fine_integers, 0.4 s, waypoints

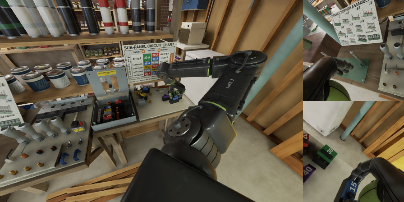R 182 -610 955, 0 0 -100, -64 -77 0, 34, tips 15 23 124, 23 72 125, 6 72 125, -10 41 57, -22 41 51. L 574 137 1146, 0 0 -100, -100 0 0, 96, tips 15 12 123, 21 -106 124, 4 -106 125, -13 -107 122, -28 -104 102. Base. Head -61 40. Camera 63 -77 1356, 37 -67 -64, -88 -48 0
18248,-60981,95458,-29514,10725,-69,3404,1508,2300,12413,2328,7202,12521,571,7205,12471,-974,4140,5651,-2184,4132,5116,57380,13734,114579,22218,-22191,-34,9600,1501,1197,12309,2112,-10564,12424,397,-10617,12530,-1256,-10691,12154,-2815,-10436,10223,0,0,0,-10660,6971

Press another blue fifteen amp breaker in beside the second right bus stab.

23227,-57901,99056,-31320,2003,0,1915,1755,5317,11381,2145,5597,12131,523,5694,11970,-977,4213,5590,-2140,4111,5118,57349,13748,114574,22215,-22187,-22,9600,1501,1195,12310,2112,-10563,12425,397,-10616,12531,-1257,-10692,12153,-2815,-10435,10223,-18,-12,-1,-10658,6971
